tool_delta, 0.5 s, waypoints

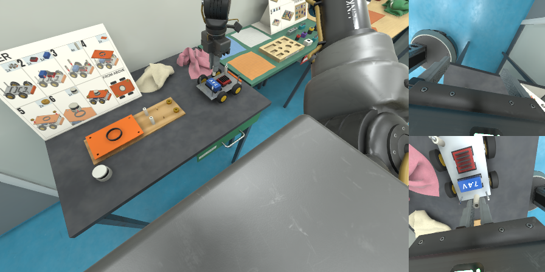R 39 391 581, 0 100 0, 60 0 -80, 13. L -558 363 21, 0 100 0, -65 0 76, 110. Base. Head -36 58. Camera 1325, 0 84 54, 100 0 0

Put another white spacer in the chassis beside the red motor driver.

R621528508500500500487 L500500500
